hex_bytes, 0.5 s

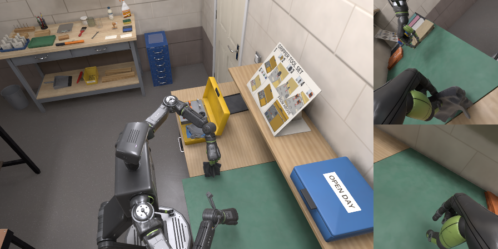R 140 1267 520, -4 98 20, 98 0 20, 11, tips 15 28 124, 15 65 125, 6 43 74, -10 40 66, -21 39 60. L 79 1256 849, 5 100 1, -12 0 99, 0, tips 15 -41 123, 16 -56 124, 7 -45 63, -10 -43 56, -22 -42 51. Base. Camera 1397, -4 73 68, 100 6 0

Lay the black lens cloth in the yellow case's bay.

800800800800800800E3480080080080080080080080080080080080080080080086D9DB81F7FE7D97CFFFF800800800800800800800800800800800800800800800800800800
